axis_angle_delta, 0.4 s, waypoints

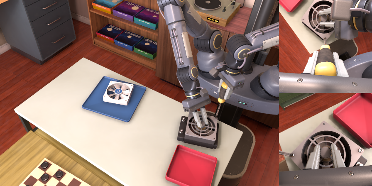R 440 -56 82, 31 56 -77, 87 -49 0, 24. L 371 -18 224, -1 0 -100, -62 -79 1, 31. Base. Camera 1164 60 963, -60 -36 -72, -51 86 0

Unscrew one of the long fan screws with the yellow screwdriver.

right position: 0.0 0.0 -0.2; rotation: -0.87 0.28 0.42 0.2; gripper: 1.0
left position: 0.2 -0.1 -0.3; rotation: 0.01 0.00 1.00 52.1; gripper: 1.6
base: 0.0 0.0 0.0
